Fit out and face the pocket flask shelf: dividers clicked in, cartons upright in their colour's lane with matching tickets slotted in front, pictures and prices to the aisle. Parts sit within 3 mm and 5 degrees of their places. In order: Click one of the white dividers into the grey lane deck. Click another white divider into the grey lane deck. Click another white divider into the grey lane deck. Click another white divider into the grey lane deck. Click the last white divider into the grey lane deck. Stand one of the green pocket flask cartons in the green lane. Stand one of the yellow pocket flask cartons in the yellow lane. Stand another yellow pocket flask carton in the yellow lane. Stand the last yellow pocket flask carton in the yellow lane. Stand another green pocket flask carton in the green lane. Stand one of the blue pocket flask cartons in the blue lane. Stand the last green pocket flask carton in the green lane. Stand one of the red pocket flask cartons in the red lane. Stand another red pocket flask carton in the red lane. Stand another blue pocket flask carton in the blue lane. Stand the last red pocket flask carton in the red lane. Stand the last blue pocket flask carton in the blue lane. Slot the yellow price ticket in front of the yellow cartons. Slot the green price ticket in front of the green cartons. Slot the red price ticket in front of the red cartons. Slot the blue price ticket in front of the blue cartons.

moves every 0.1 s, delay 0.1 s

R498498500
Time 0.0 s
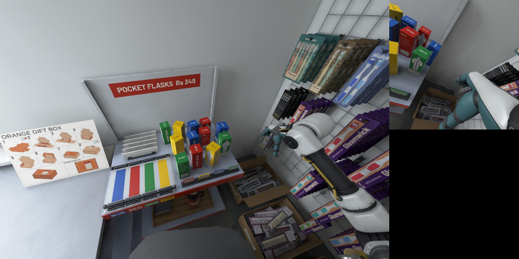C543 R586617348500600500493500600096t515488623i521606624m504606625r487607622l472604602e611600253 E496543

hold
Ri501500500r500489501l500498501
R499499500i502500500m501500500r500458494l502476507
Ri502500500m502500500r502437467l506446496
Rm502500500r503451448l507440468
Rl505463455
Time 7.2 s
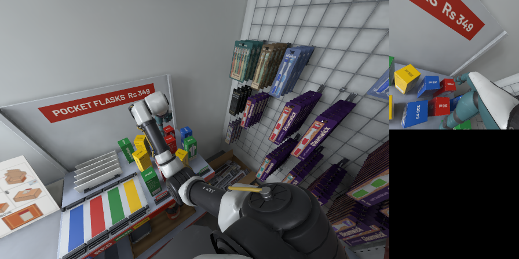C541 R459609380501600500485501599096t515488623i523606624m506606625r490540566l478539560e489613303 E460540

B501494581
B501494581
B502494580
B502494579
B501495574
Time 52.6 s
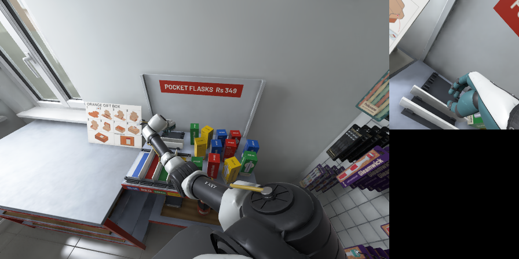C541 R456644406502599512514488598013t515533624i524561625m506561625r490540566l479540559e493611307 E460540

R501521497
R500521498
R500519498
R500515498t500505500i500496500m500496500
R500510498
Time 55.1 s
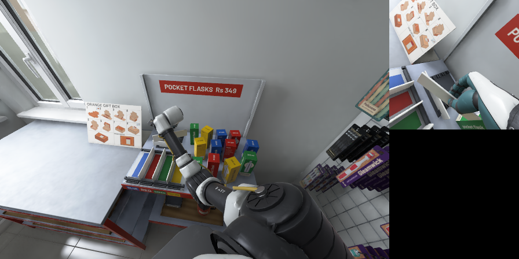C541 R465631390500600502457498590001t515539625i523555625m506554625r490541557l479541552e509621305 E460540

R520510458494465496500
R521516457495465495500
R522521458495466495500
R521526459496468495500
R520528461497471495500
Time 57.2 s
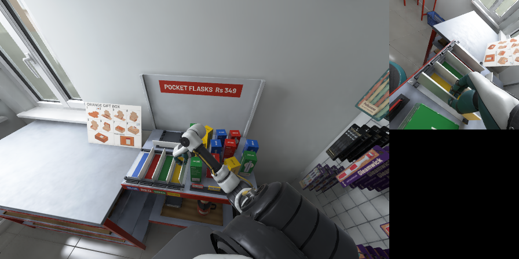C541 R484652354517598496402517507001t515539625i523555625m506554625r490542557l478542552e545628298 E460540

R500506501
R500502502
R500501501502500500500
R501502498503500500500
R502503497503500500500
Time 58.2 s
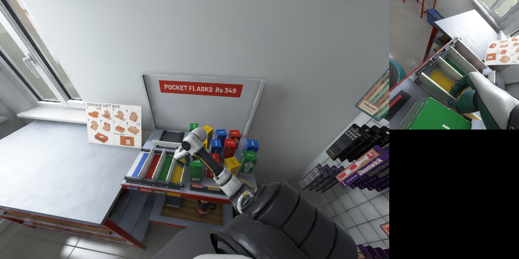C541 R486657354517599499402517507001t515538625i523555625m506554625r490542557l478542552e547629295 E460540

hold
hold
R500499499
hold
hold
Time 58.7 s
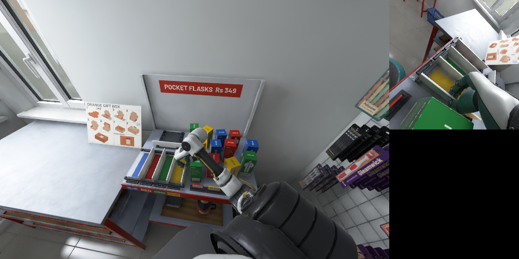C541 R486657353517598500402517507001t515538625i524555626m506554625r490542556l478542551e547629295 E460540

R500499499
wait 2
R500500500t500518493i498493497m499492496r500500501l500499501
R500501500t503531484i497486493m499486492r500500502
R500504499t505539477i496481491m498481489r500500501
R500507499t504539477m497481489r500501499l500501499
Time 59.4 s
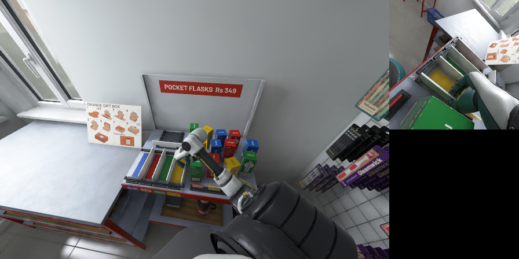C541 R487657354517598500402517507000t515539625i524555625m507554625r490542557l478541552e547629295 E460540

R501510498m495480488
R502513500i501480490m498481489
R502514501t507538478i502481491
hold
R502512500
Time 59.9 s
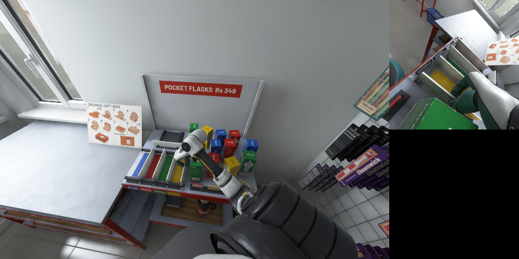C541 R486658355516599501402516507000t515540624i521554625m506553624r490543556l478542551e547630296 E460540

R502509499
R502504499
R502499499
R502497499
R501496499
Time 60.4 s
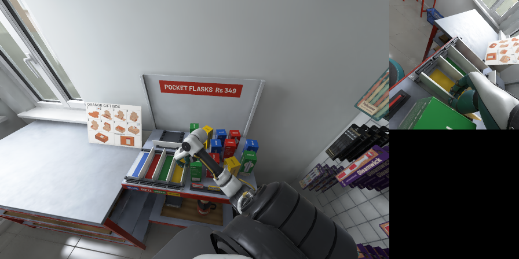C541 R486658354517599500402517507000t516540624i523554625m506553624r490543556l478542551e548629295 E460540

hold
hold
hold
R501498499t502521491i498490496m499490495
Rt500501500i500499500m500499500
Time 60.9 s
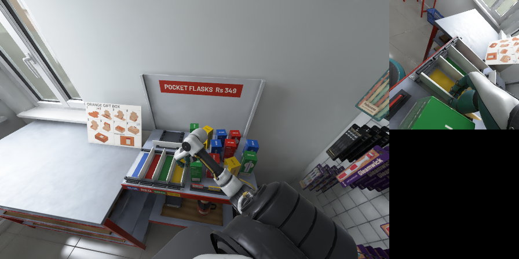C541 R487658354517599500402517507000t516540624i523554625m506553625r490543556l478542551e548629294 E460540

Rt500498500i500502500m500502500
R501499499t500496500i500504500m501504500
Rt500495499i500505499m500505499r500499502l500499501
Ri500505500m500505500r500498504l500500503
Rt499497500r500499504l500499504
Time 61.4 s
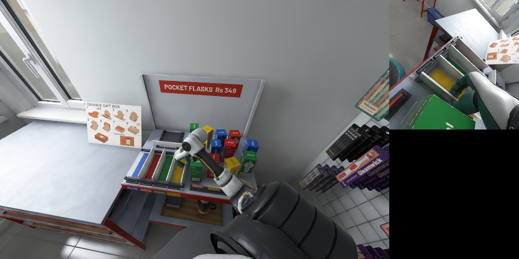C541 R487658354518598500402518507009t516535624i523560625m506559625r490542558l478541552e548629294 E460540

Ri501500500
R498498499r500500502l501498504
R497498499i500499500r500500502
Rr500500502l501499503
Rr500500502
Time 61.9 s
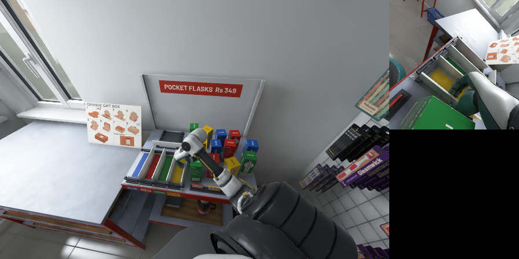C541 R486658354518598500402518507013t515532624i524561625m506561625r490541562l478539558e547629294 E460540

Rr500500502l500500502
hold
Rr500499501
R499494499500501500500r500499501
R499488499500503501500r500499501
R498479503501510502500
R495472509501519503500
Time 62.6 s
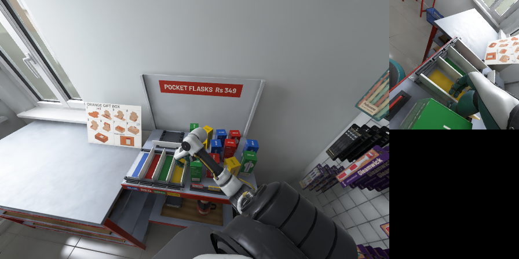C541 R486656354517599499402517509013t515532624i523561625m506561625r490540565l478539560e547629295 E460540

R489469518501527505500
R484472525502532506500
R480478530503535506500
R478484533503535505500
R476490535504535504500
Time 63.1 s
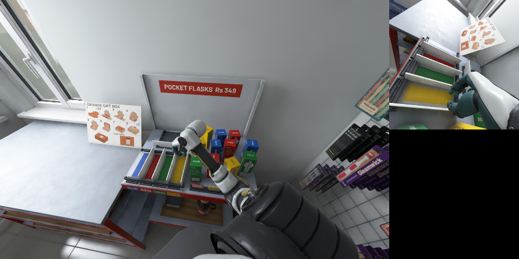C541 R480643363507600496415508552013t515532624i523561625m506561625r490540566l478539560e540629298 E460540

R475496535505535504500
R474501534506536503500
R473505534506536503500
R472508534507535502500
R472512533507533501500
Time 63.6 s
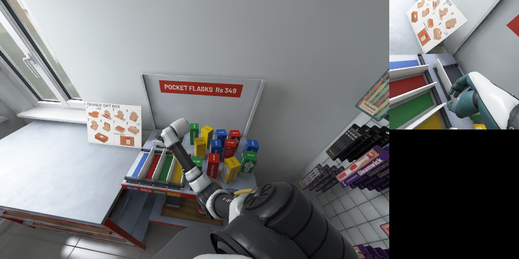C541 R468642381499600501461498592013t515532624i523561625m506561625r490540566l478539560e514628296 E460540

R473514528507529500500
R477514523506525499500
R483512516504519499500
R489508510503512500500
R494504505502506500500
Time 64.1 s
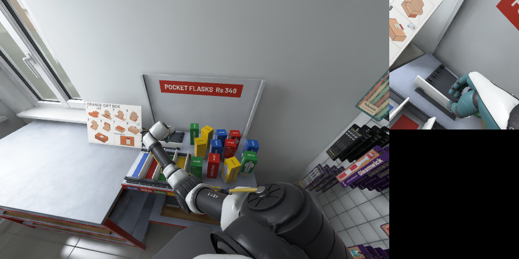C541 R456649396501599510508490599013t515532624i523561625m506561625r490540566l478539560e496619299 E460540

hold
R499499499501501500500
hold
hold
hold
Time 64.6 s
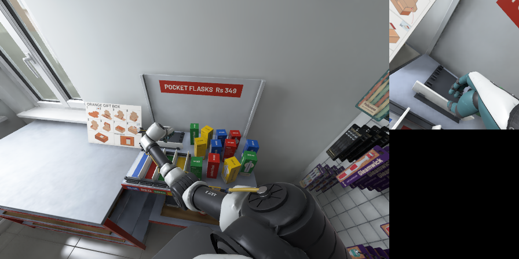C541 R455650397501599512514487598013t515532624i523561625m506561625r490540566l478539560e493617300 E460540

hold
R501498498
R502498498
hold
hold
hold
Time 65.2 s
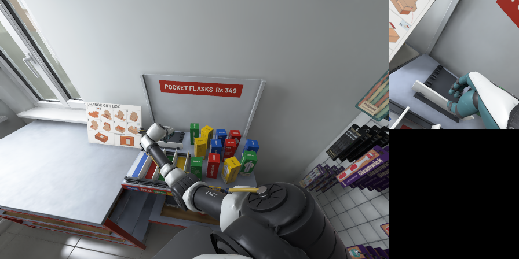C541 R455650397501599512514487598013t515532624i523561625m506561625r490540566l478539560e494618299 E460540

R500506499
R500514499
R500517499
R500513499500500500500t500504500i500495500m501496500
R500509499
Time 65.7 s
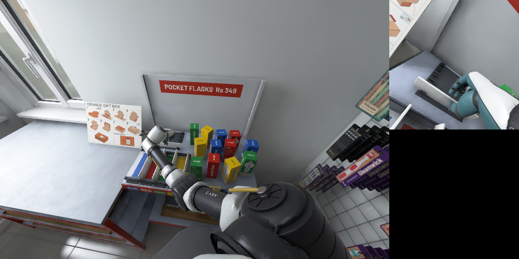C541 R455656397502599512514488598013t515533624i523561625m506561625r490540566l478539560e494618299 E460540

R500506498t500504500i500495500m500495500
Rt500504500i500495500m500495500
Rt500504500i500495500m500495500
Rt500499500i500499500m500495500
R499499499t500504499i499498499m500499499l501500499
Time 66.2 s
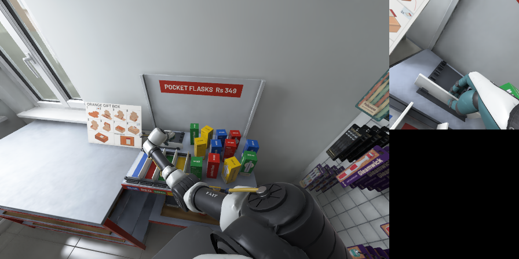C541 R455658397502599512514488598002t515537625i524554626m507554626r490540566l478539560e494618299 E460540

Rt501509497i499496498m499498498r500500498l501500497
Rt501510497r500500497
Rt501509497m500497498r500500497l501500497
R500494499i499495499r500500497l501500497
R500486499r500500497
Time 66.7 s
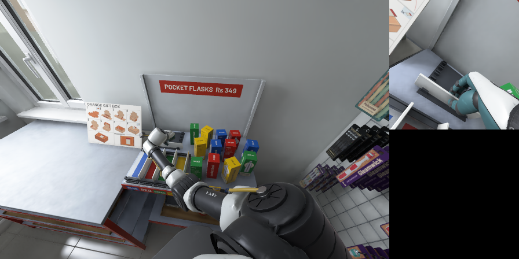C541 R455658397502599512514488598001t515538624i524554626m506554625r490540562l479539556e494618299 E460540

R499472498500496500500i499495498r500500497l500500498
R497458496500488500500
R491451490499478500500r500501498l500501498
R482452483499470499500
R473462476499466499500
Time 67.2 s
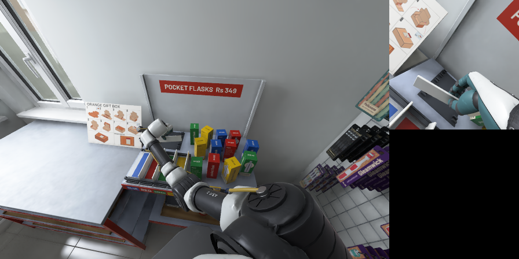C541 R452642395499599511493489599001t515538624i524553625m507554625r491540559l479540553e495618299 E460540

R467473472499464500500m499496499r499501499l500501499
R464487469499463500500
R463500469499464500500
R462510469499464499500r500501499l500501499
R461517469499464499500
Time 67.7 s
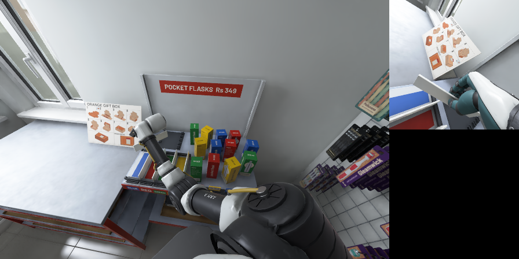C541 R435634381494600508436490576001t515538624i524553625m506554625r490541558l479541552e492618297 E460540

R461521469499465499500
R460524469499465500500
R464523472499469500500
R471521478499474499500
R479517484499481499500
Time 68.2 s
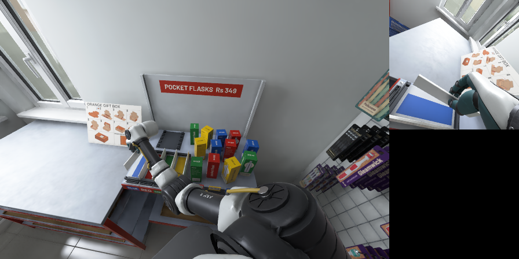C541 R416646367493600502404493529001t515538624i524553625m506554625r490542557l478542551e487615296 E460540

R488514490500488500500
R495509494
R499503497500498500500
hold
hold
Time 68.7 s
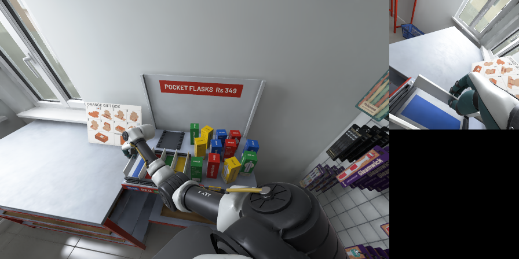C541 R412651363493600501401493513001t515538624i524553625m506554625r490542557l478542551e484612297 E460540

hold
R499499500500502500500
R499500500500504500500
R499500500500504500500
R499500499500503500500
R500501499499501500500
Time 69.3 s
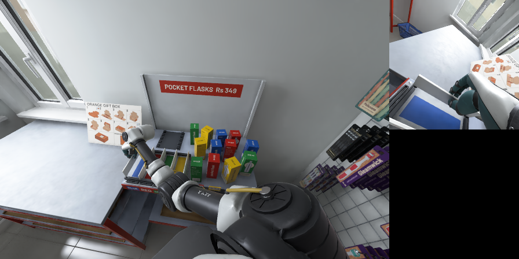C541 R412652364493600501402493517001t515538624i524553625m506554625r490542557l478542551e484612297 E460540

R500502499498500500500
R500504500
R500506500
R500505501
R501502502
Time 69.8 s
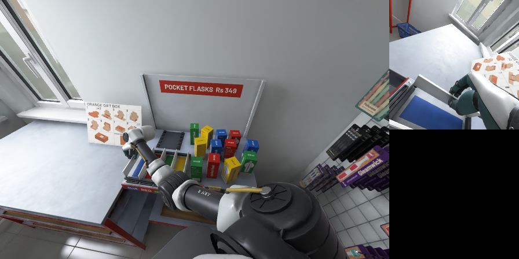C541 R411654364493600499402494518001t515538624i524553625m506554625r490542557l478542551e484612298 E460540

R500500501502500500500
R500503498503500500500
R501505497503500500500
R501506497503500500500
hold
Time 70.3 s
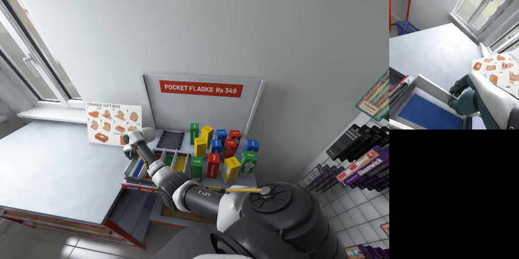C541 R412657365493600501402493518001t515538624i524553625m506554625r490542557l478542551e485613298 E460540

R500500498
hold
hold
R500499498t503518493i498491496m499491495r500500501l500499501
R500500498t505530485i496485493m499485491
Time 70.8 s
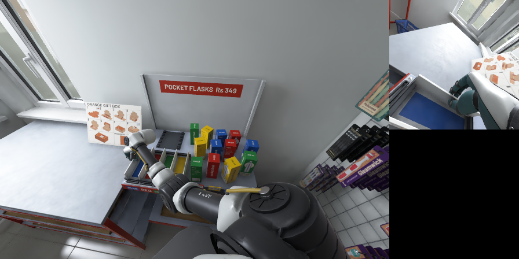C541 R412658364493600503402493518001t515538624i524553625m506554625r490542557l478542551e485614296 E460540

R500503499t506539478i495480491m499481488
R500506499r500501499l501500500
R501509499i496480490m500481488l501501499
R501512499
R501514499r500500499
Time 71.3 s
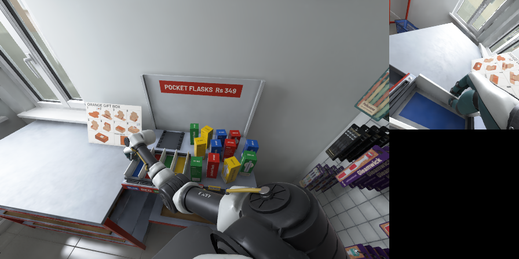C541 R411659365492600504402492518000t514539624i522552625m506553624r490543557l479542552e484613297 E460540

Rm498482490
R501512499499500498500
R501509499
R501504499
R501499499
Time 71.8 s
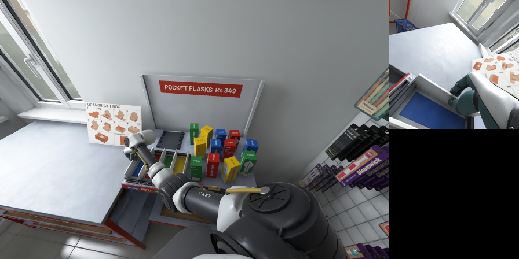C541 R411659365493600504402492518000t515539624i523552625m507553625r490543556l479542551e484613298 E460540

R500497499
R500496499
hold
R500496499
hold
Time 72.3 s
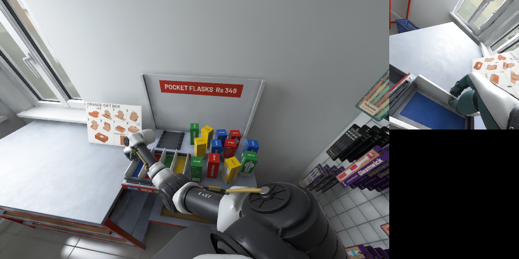C541 R412658364494600503402493518000t515539624i523552625m507553625r490543556l479542551e485613296 E460540

hold
R500497499t503521492i498490496m499490495
R500498499t500501500i500499500m500499500
Rt500498500i500502500m500502500
Rt500497500i500504500m500504500
Rt500495499i500507499m500507499r500499502l500499501
Rt500495500i500507500r500499504l500500503
Rt500498500i501504500m499503500r500499503l500499503
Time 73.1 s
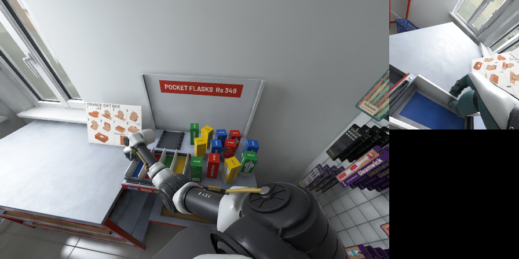C541 R412658364494600503402493518007t515535624i523557625m507558625r490542557l479542551e485613296 E460540

R500495498501499500500r500499506l501497504
R500489498502496500500l501498504
R504479497503491500500r500499505l500499503
R513468494505484500500r500500502l500500502
R525461490507478501500t500488500i500513500m500513500r500500502l500500502
